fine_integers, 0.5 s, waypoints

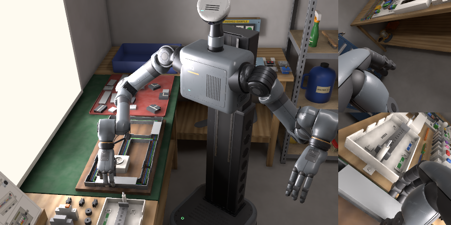R 559 -154 849, -3 1 -100, 82 58 -2, 36, tips 16 15 123, 25 67 125, 6 67 124, -14 43 57. L 297 504 1024, 0 0 -100, -100 0 0, 96, tips 17 13 122, 29 -106 123, 6 -107 125, -18 -107 121. Base. Camera 1174 721 1839, -63 -56 -54, -64 76 -4
55858,-15401,84929,-14274,-27643,75,3564,1646,1503,12338,2538,6745,12471,560,6689,12421,-1355,4279,5656,29713,50398,102409,-22167,22249,69,9600,1687,1266,12195,2906,-10600,12348,560,-10693,12458,-1799,-10701,12100,0,0,0

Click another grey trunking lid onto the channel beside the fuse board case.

55849,-15432,84810,-14246,-27630,130,5075,1633,796,12347,2661,8100,12490,560,8042,12444,-1355,4179,6056,29724,50368,102419,-22166,22248,74,9600,1684,1266,12195,2906,-10600,12348,560,-10693,12459,-1799,-10701,12100,9,0,4
